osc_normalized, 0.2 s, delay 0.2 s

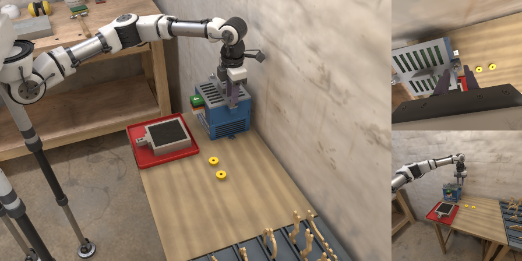R 865 -38 183, 0 0 -100, 20 -98 0, 33. Base. Camera 653 -978 865, 7 76 -65, 99 -14 -6

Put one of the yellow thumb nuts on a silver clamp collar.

[-0.079, -0.203, -0.110, 0.000, 0.000, 0.000, 0.15, 0.000, 0.000, 0.000]
